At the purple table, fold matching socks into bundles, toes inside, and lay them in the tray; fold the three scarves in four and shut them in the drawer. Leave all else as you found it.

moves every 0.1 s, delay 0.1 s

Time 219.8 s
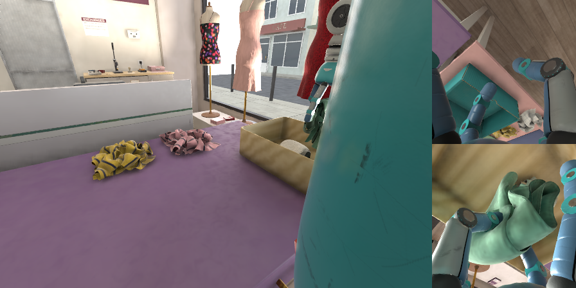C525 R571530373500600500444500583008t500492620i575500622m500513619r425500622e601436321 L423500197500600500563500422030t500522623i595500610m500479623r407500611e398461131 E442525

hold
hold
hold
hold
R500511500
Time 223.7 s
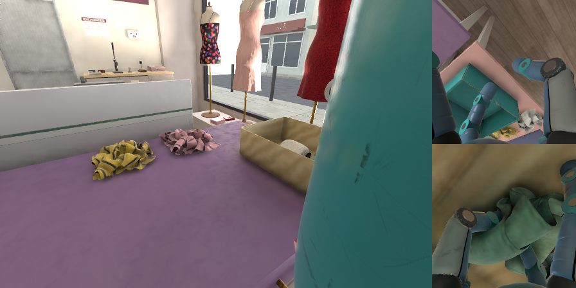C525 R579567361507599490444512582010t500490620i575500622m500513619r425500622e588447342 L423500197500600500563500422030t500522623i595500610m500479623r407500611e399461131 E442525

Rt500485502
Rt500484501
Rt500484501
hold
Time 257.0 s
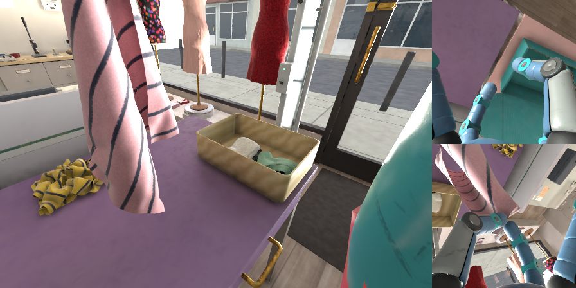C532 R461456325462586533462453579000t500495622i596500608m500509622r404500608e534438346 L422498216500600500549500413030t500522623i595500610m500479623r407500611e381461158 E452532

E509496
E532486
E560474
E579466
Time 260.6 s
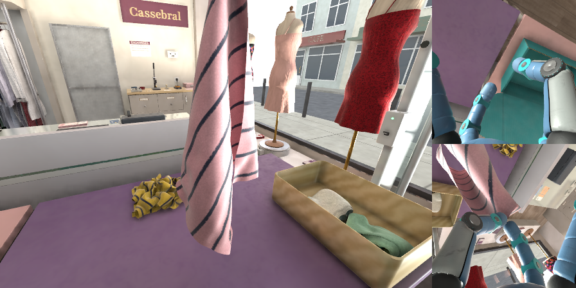C522 R501460330479586545496453588000t500495622i596500608m500509622r404500608e577442321 L423502245500600500511500401030t500522623i595500610m500479623r407500611e363465208 E475522

hold
hold
hold
hold
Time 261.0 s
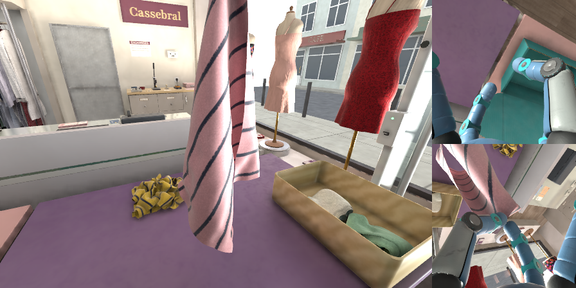C522 R501460330479586545496453588000t500495622i596500608m500509622r404500608e577442321 L423502245500600500511500401030t500522623i595500610m500479623r407500611e363465208 E475522

hold
hold
hold
hold
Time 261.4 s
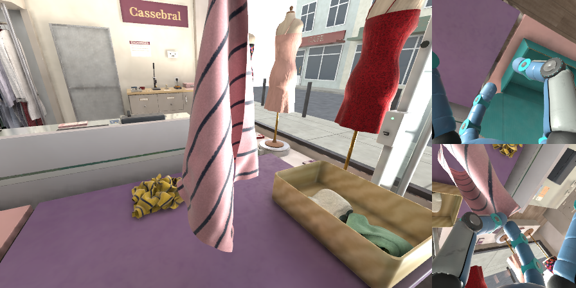C522 R501460330479586545496453588000t500495622i596500608m500509622r404500608e577442321 L423502245500600500511500401030t500522623i595500610m500479623r407500611e363465208 E475522

hold
hold
hold
hold
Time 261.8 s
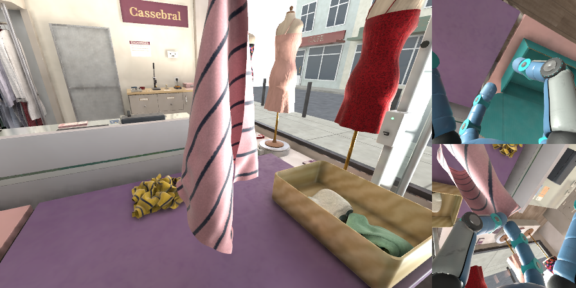C522 R501460330479586545496453588000t500495622i596500608m500509622r404500608e577442321 L423502245500600500511500401030t500522623i595500610m500479623r407500611e363465208 E475522

hold
R501498499500499500500 L501499500t500501500m500499500
R501498499501494497500e503494497 L502503503501499498500t500509500m500490500
R501499499503489494500e505490495 L504506507502499496500t500515500m500485500
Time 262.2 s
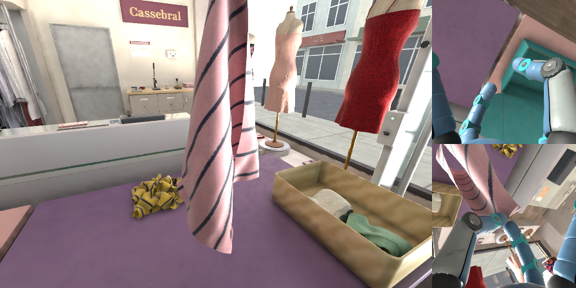C522 R501460330478587545494453588000t500495622i596500608m500509622r404500608e578442321 L423502245500600500511500401031t500522623i595500610m500478623r407500611e363465208 E475522

R501499499504487493500 L505507509502499495500
R500499499503487493500 L506508509502498495500
R501499499503487493500 L506508509502498495500
R501499499503487493500 L505508509502498495500
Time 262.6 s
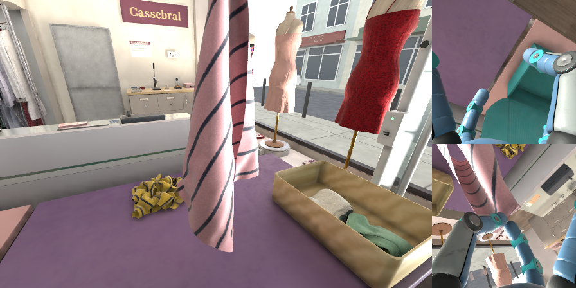C522 R501460330479587545472450582000t500495622i596500608m500509622r404500608e579439320 L426506250508600503514502401059t500536623i595500610m500464623r407500611e363468209 E475522

R501498499503487494500 L505508509502498495500
R500498499503486494500 L506508509502499495500
R501499499504486493500 L506508509502499495500
R501499499504487493500 L505508509502498495500
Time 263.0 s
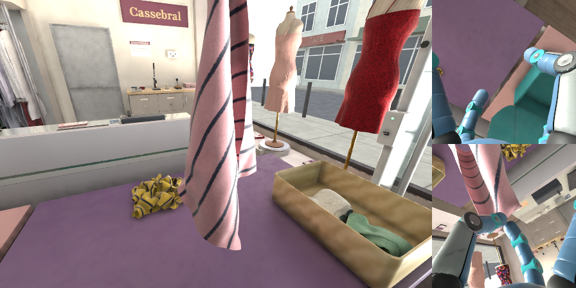C522 R501460330478586545451450572000t500495622i596500608m500509622r404500608e579440320 L428510254515599506516503401060t500537623i595500610m500464623r407500611e363473209 E475522

R501499499503487493500 L505507509503498494500
R501498499503487493500 L505508509503499495500
R501498499503487493500 L506508508502499495500
R500499499503487493500 L506508509502498495500
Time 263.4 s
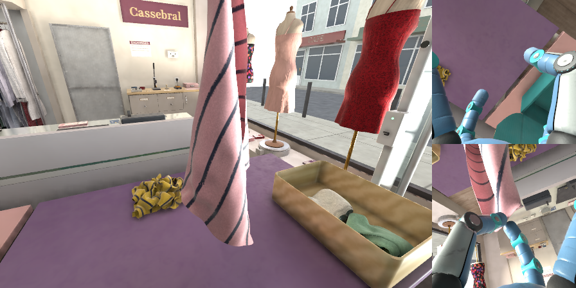C522 R502460330478587545432453557000t500495622i596500608m500509622r404500608e579440320 L430514259523597510519506402060t500537623i595500609m500464623r407500611e363477209 E475522

R500499499503487493500 L505507509502498495500
R501499499503487493500 L505508509502498495500
R501499499503487494500 L506508509502498495500
R501499499504486494500 L506508509502499495500
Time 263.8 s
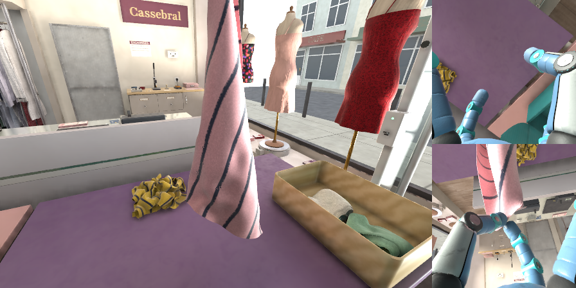C522 R502460330479587545418459540000t500495622i596500608m500509622r404500608e579440320 L433518263530594513523506403060t500537623i595500610m500464623r407500611e364482209 E475522

R501499499504486493500 L505508509502499495500
R501498499503487493500e501498499 L505508508502498495500
R500498499503487493500 L506507508503498495500
R501499499503487493500 L506508509503498495500
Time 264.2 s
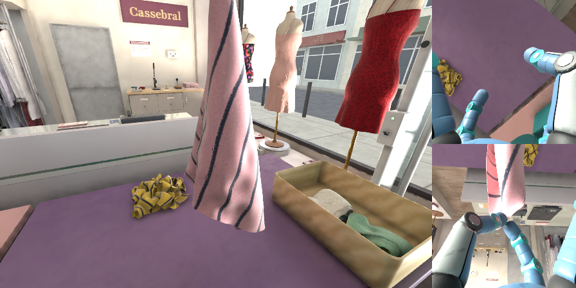C522 R502460330478587545408467519000t500495622i596500608m500509622r404500608e580440320 L435522267537591517525507404060t500537623i595500609m500464623r407500611e365487209 E475522

R501499499503487493500 L505508509502499495500
R501499499503487493500 L505508509502499495500
R500498499503487493500 L506507509502498494500
R500498499504487493500 L505507509502498494500
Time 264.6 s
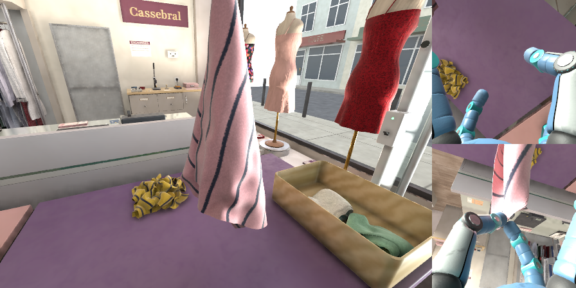C522 R502460330479587545403477499000t500495622i596500608m500509622r404500608e579440320 L438526272544588521528508404060t500537623i595500609m500464623r407500611e366492209 E475522

R501498499504486494500 L505506508502499494500
R501499499503486494500 L505505508502499494500
R501499499503487493500 L506505509502499494500
R500499499503487493500 L506505509502498494500
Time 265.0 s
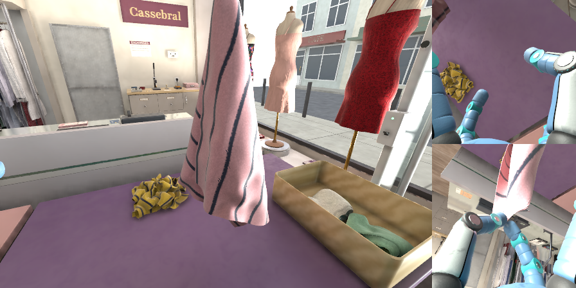C522 R502460330478587545403487477000t500495622i596500608m500509622r404500608e580440320 L440529276551582524531508405060t500537623i595500609m500464623r407500611e367497208 E475522

R500499499503487493500 L505506508501498494500
R500499499504487493500 L505505508501499494500
R501498499504487493500 L506505508502499494500
R501498499503487493500 L505505509502499494500
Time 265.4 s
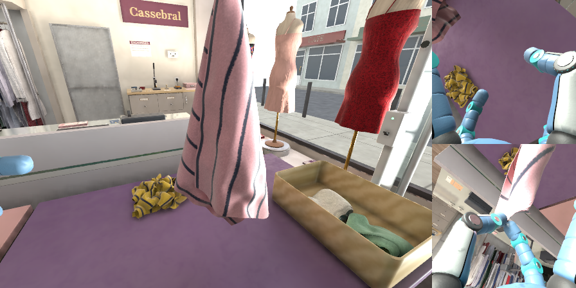C522 R502460330479587545409500458000t500495622i596500608m500509622r404500608e579440320 L443532280558577527534507406060t500537623i595500609m500464623r407500611e369502208 E475522

R500498499503487494500e502498499 L505506509502499493500
R500499499503487494500 L506506508502499493500
R501499499503486493500 L506505508502499494500
R501499499503487493500 L505505508501498494500
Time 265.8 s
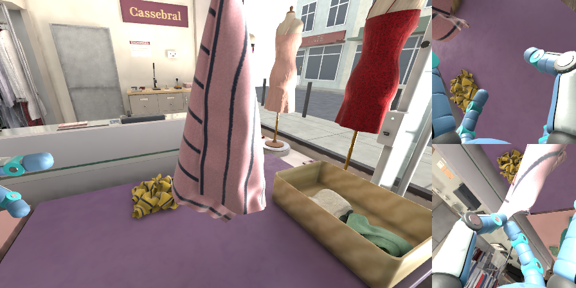C522 R502461330478587545421511440000t500495622i596500608m500509622r404500608e580440320 L445535285565570530536506407060t500537623i595500609m500464623r407500611e371507208 E475522

R501498499504487493500 L505505509501498494500
R500498499504487493500 L506505509502499494500
R500499499503487493500 L506506508502499494500
R500499499503487493500 L505506508502499494500
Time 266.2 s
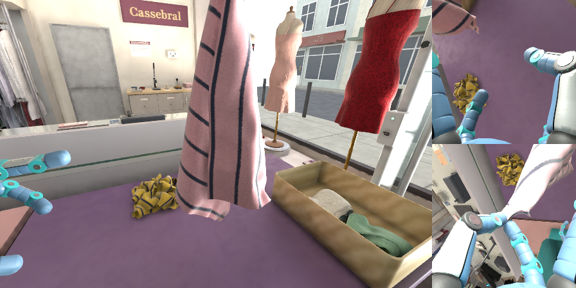C522 R502460330479587545436523427000t500495622i596500608m500509622r404500608e579440320 L448537289571563533538504408060t500537623i595500609m500464623r407500611e374512209 E475522

R501499499503487494500 L505505509502499494500
R501498499503486494500 L506505509501499493500
R501498499504486493500 L506505508501499494500
R500499499504487493500 L506505508502498494500
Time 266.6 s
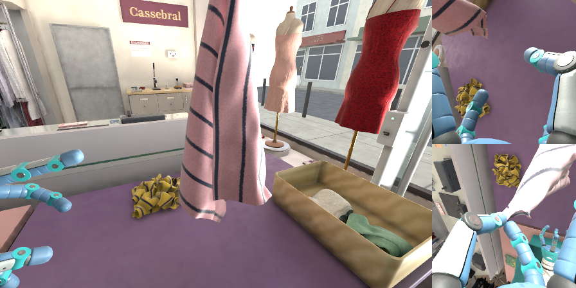C522 R502460330478587545456532416000t500495622i596500608m500509622r404500608e580440320 L450540293576555535540502409060t500537623i595500609m500464623r407500611e378517209 E475522

R500499499503487493500 L505506508502498494500
R500499499503487493500 L505506508502499494500
R500498499503487494500 L506505509502499493500
R501498499503488494500 L505505508501499494500
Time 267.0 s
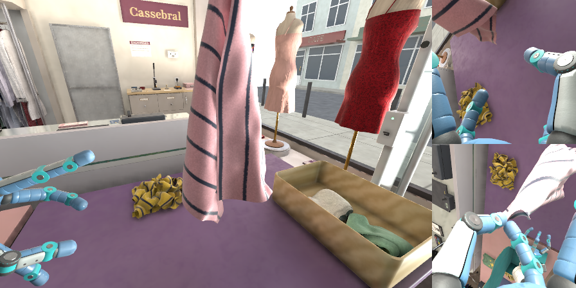C522 R502461330479587545477540411000t500495622i596500608m500509622r404500608e579440320 L452543297580546538543501410060t500537623i595500609m500464623r407500611e382522210 E475522

R501499499502492496500 L503503504501499497500
L501500501
hold
hold
